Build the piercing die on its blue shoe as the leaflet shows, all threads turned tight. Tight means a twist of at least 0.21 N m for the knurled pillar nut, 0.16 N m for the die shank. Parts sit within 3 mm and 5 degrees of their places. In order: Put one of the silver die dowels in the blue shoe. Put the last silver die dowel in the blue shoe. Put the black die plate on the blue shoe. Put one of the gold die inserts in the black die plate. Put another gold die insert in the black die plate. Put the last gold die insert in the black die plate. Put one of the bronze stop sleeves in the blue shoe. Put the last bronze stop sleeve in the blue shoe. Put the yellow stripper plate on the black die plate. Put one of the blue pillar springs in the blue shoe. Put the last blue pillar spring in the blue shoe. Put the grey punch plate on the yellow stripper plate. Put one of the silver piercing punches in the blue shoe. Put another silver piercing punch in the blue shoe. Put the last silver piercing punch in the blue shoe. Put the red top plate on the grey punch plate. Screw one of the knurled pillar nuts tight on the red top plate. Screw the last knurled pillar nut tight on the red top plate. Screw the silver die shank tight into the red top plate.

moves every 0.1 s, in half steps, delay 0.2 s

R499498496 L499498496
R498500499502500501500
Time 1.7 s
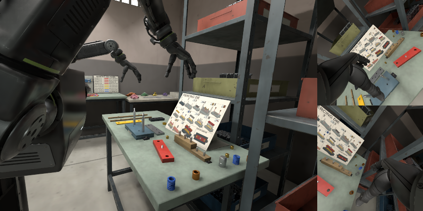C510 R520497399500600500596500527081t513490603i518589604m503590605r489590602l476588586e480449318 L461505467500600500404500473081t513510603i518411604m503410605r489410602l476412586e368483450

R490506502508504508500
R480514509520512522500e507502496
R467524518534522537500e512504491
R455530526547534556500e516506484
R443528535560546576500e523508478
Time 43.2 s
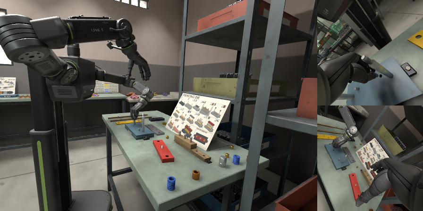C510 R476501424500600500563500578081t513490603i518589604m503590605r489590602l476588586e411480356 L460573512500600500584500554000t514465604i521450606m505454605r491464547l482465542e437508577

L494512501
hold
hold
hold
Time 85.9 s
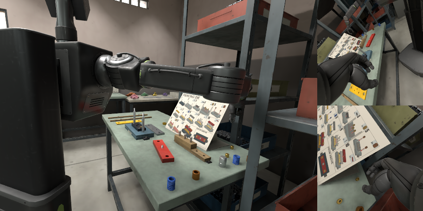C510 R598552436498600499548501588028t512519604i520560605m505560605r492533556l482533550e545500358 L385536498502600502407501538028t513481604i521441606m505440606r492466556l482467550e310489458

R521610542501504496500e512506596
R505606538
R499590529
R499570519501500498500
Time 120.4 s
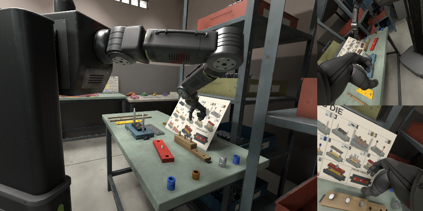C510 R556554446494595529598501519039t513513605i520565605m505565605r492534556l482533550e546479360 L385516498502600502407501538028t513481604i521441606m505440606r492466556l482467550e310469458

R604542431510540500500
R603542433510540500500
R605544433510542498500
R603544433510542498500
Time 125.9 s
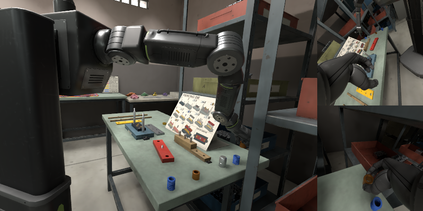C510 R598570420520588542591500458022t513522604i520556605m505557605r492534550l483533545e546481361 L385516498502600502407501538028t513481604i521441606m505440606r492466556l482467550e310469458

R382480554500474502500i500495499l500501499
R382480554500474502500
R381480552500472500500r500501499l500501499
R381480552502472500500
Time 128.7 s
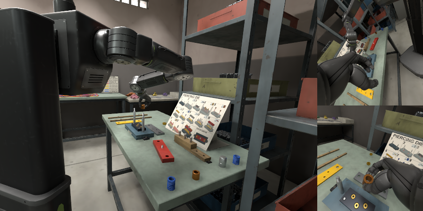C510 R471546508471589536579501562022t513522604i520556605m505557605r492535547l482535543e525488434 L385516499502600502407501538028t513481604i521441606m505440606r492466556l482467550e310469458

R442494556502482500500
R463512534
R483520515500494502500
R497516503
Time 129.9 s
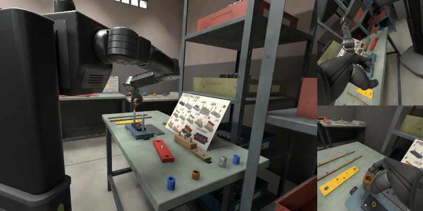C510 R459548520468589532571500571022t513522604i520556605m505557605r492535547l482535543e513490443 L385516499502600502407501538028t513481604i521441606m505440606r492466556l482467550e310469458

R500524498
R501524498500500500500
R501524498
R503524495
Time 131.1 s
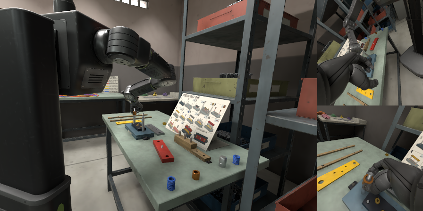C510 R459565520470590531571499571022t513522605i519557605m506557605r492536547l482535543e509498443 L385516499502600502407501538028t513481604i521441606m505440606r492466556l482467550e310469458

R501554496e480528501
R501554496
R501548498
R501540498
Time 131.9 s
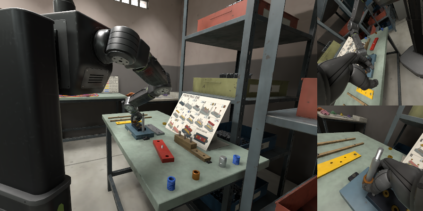C510 R459580520470590531571499571022t513522605i519557605m506557605r492536547l482535543e504507442 L385516499502600502407501538028t513481604i521441606m505440606r492466556l482467550e310469458

R501500498
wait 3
Rt500507498i500497499m500497498 L501514498
Rt500502500i500499500m500499500 L501532498
Rt500499500i500501500m500501500 L501556498
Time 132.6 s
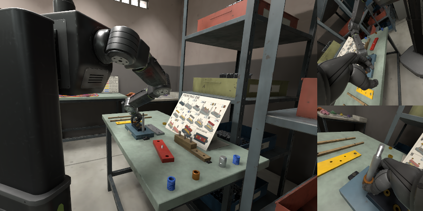C510 R459581520470590531571499571022t513522605i520556605m505557605r492536547l482535543e504508442 L385516499502600502407501538028t513481604i521441606m505440606r492466556l482467550e310469458

Rt500499500i500501500m500501500 L501570498
Rt500498500i500502500m500502500 L500574498
R501496498t500498500i500503500m500502500 L500568498500500502500
R508478492t500494500i500506500m500506500r500499501l500500501 L500556498
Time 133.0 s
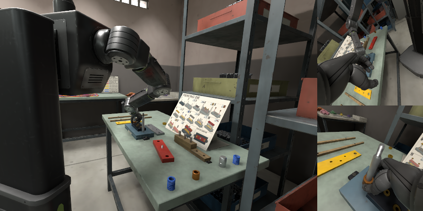C510 R459581520470590531571499571025t513520605i520558605m505559605r492536547l482535543e504508442 L385526499502600502407501538028t513481604i521441606m505440606r492466556l482467550e310472459

R518458483t500494500i500506500l501498502e530472497 L501542498
R543442475r500498505l500499504e556458486
R569438470500498500500m500502500r500499504l500499503e574452473 L501508496
R598448471500496502500e586454458
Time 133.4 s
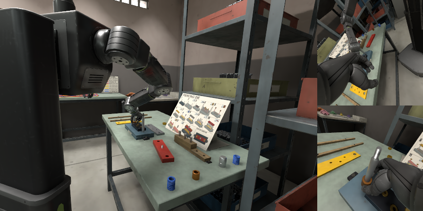C510 R460577518470590531571499571036t513515605i520564605m505564605r492535548l482534544e509504441 L385535499501600502407500538028t513481604i521441606m505440606r492466556l482467550e311474460

R617464473500494502500r500500502l500499504e587460445
R626476477500494502500e582466438
R627480479500494502500r500500502e571470439
R617482481500494502500r500500502e560470444 L501500498
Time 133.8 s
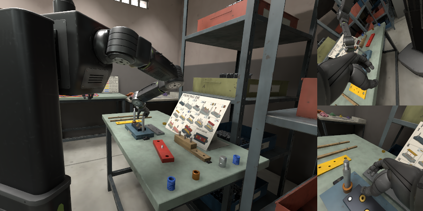C510 R477569514469590531569499572038t513514605i520565605m505565605r492534552l482533548e523497432 L385536499501600502407500538028t513481604i521441606m505440606r492466556l482467550e311474460

R602484481e549476449
R581488484r500500502e535480460
R559490487500498502500e524486471
R535494493
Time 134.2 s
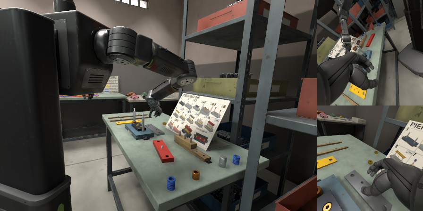C510 R496566511467589530567500574039t513514605i520565605m505565605r492534554l482532550e533492423 L385536499501600502407500538028t513481604i521441606m505440606r492466556l482467550e311474460

hold
hold
hold
hold
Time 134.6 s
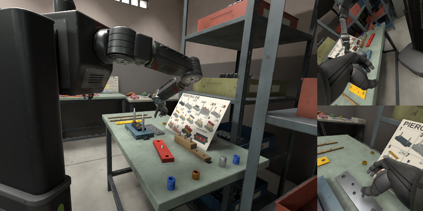C510 R502565510466589530566500575039t513514605i520565605m505565605r492534555l482532550e535491421 L385536499501600502407500538028t513481604i521441606m505440606r492466556l482467550e311474460

hold
hold
R501500496
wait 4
B500502496
B501506488
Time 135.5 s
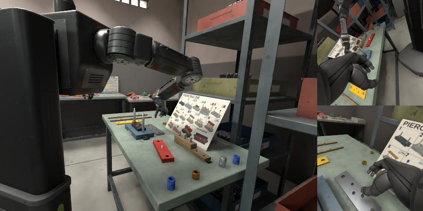C510 R502565509466589530566500575039t513514605i520565605m505565605r492534555l482532550e535491420 L385536499501600502407500538028t513481604i521441606m505440606r492466556l482467550e311474460

B503511479
B504515471
B505519463
B506523455
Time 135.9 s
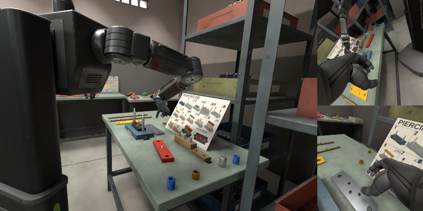C510 R506565506468589532571500571039t513514605i520565605m505565605r492534555l482532550e533491416 L388536502501600502410500543028t513481604i521441606m505440606r492466556l482467550e313474468

B507526447
B507529441
L500498498 B508532436
B510535431
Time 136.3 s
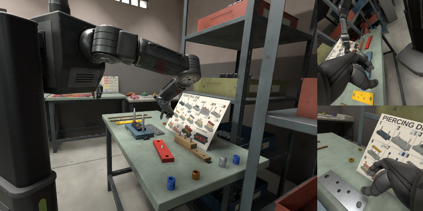C510 R515566497473589537581500559039t513514605i520565605m505565605r492534555l482532550e528491404 L398536512501600502417500556028t513481604i521441606m505440606r492466556l482467550e318474489

B511537426
B511539422
B511540420
B512541418
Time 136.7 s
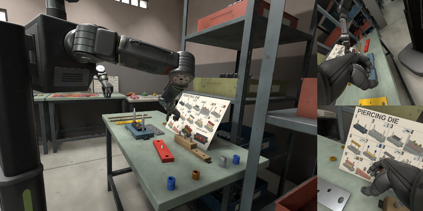C510 R525566482482589542592500540039t513514605i520565605m505565605r492534555l482532550e517491388 L414536522502600502432500573028t513481604i521441606m505440606r492466556l482467550e331474517

B512541417
B512541417
B512541419
B511540421
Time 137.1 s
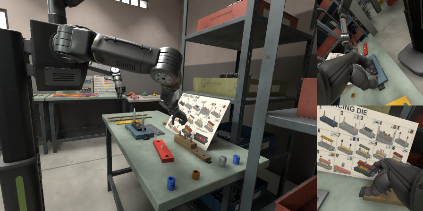C510 R532565463492589545599500516039t513514605i520565605m505565605r492534555l482532550e502491373 L434536529502600501452500588028t513481604i521441606m505440606r492466556l482467550e353474545

B511538423
B510536427
B510534432
B509531437
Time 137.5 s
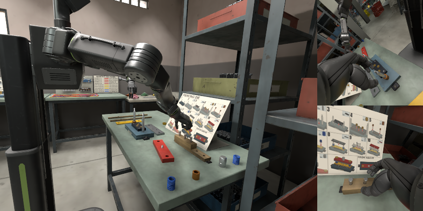C510 R535565444503589545600500493039t513514605i520565605m505565605r492534555l482532550e484491364 L455536531502600500474500596028t513481604i521441606m505440606r492466556l482467550e379474565

B508529443
B506525450
R497498497 B505521457
B504518465
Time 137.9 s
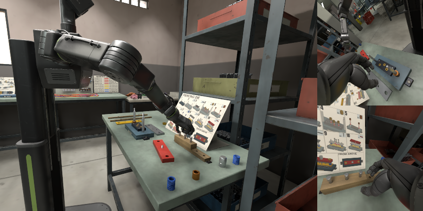C510 R534566430511589544597500476039t513514605i520565605m505565605r492534555l482532550e470491359 L470536529502600500491500600028t513481604i521441606m505440606r492466556l482467550e401474576

B503514473
B502509481
B501505490
hold
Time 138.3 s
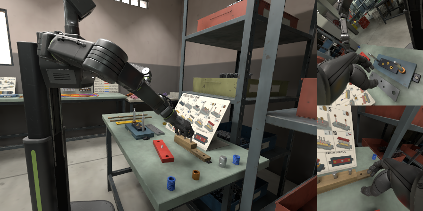C510 R532565422515589543595500467039t513514605i520565605m505565605r492534555l482532550e462491358 L477536527502600500499500600028t513481604i521441606m505440606r492466556l482467550e413474579

hold
hold
hold
hold
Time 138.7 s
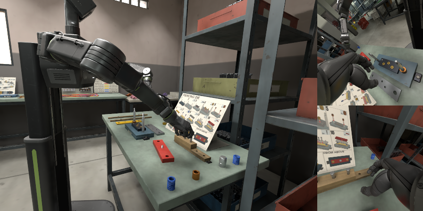C510 R532565422515589543594500467039t513514605i520565605m505565605r492534555l482532550e462491358 L477536527502600500500500600028t513481604i521441606m505440606r492466556l482467550e413474580

R501504481
R504510460500498500500
R509516430502496500500
R514522408502494500500
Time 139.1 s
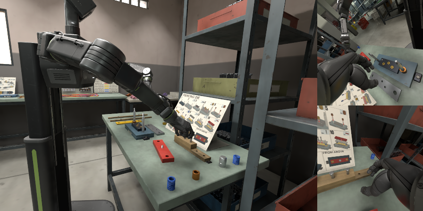C510 R532566419515589543595500467039t513514605i520565605m505565605r492534555l482532550e461491357 L478536527502600500500500600028t513481604i521441606m505440606r492466556l482467550e414474580

R517526393502494500500e476496469
R517528388500492500500e482494476
R519528388500492498500e488492484
R518528390500494498500
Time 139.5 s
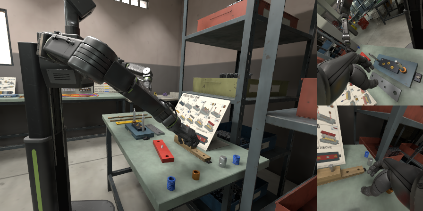C510 R535571403513589544596501471039t513514605i520565605m505565605r492534555l482532550e457491352 L477536527502600500500500600028t513481604i521441606m505440606r492466556l482467550e414474580

R516526399501494498500
R513524412
R508528440500496500500
R504530466
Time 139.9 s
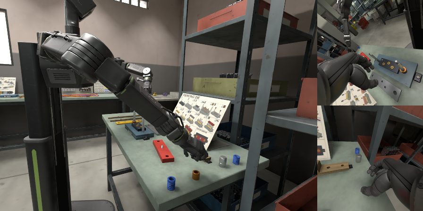C510 R538576385512588546597500475039t513514605i520565605m505565605r492534555l482532550e456490350 L478536527502600500500500600028t513481604i521441606m505440606r492466556l482467550e414474580

R501522487
R499512496
hold
hold
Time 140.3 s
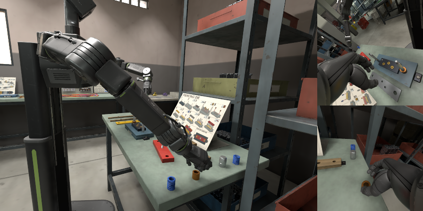C510 R539580381511588545597500476039t513514605i520565605m505565605r492534555l482532550e457492352 L478536527502600500500500600028t513481604i521441606m505440606r492466556l482467550e414474580

hold
R498510500
R499522502502502500500
R497534503
R496538501
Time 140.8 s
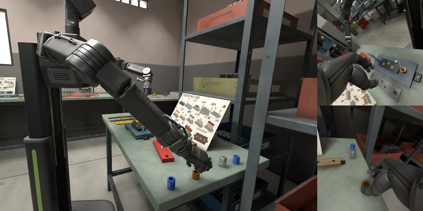C510 R539581381511588545597500476039t513514605i520565605m505565605r492534555l482532550e457494353 L478536527502600500500500600028t513481604i521441606m505440606r492466556l482467550e414474580

R496534499
R496526499
R496516501
hold
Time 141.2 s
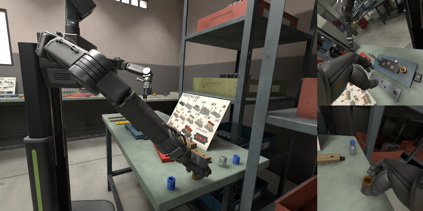C510 R539588381511588546597500475039t513514605i520565605m505565605r492534555l482532550e457500355 L478536527502600500500500600028t513481604i521441606m505440606r492466556l482467550e414474580

R498502500
hold
hold
Rt500503500i500497500m500497500
Rt500505500i500495500m500495500
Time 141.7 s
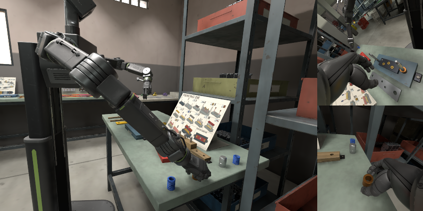C510 R539589381512588546597500475038t513514605i520564605m505565605r492534555l482532550e457501355 L478536527502600500500500600028t513481604i521441606m505440606r492466556l482467550e414474580

Rt500505500i500495500
Rt500505500i500495500m500495500
Rt500505500i500494500m500495500
Rt500505500i500494500m500495500
Rt500505500i500494500m500495500
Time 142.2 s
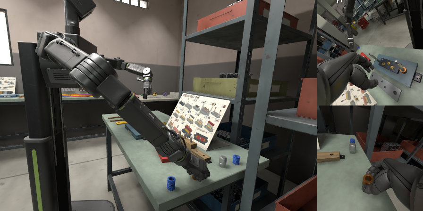C510 R539589381512588546597500475026t513520605i520558606m505559605r492534555l482532550e457501355 L478536527502600500500500600028t513481604i521441606m505440606r492466556l482467550e414474580

Rt500503499i500498499m500499499
Rt500508498i499497499m500498499r500500499l501501499
Rt501512496i499496498m500496498r500500497l501501498
R498496500t501511497
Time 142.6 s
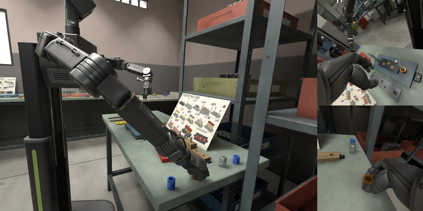C510 R539589381512588546597500475023t513521605i520556605m506557605r492534555l482533550e457501355 L478536527502600500500500600028t513481604i521441606m505440606r492466556l482467550e414474580

R498484500t501511497i499494498m499494498l501500498
R497468503t501510498r500500498l500500498
R486450518500496498500r500500498
R476438535500494498500r500500498l500500498
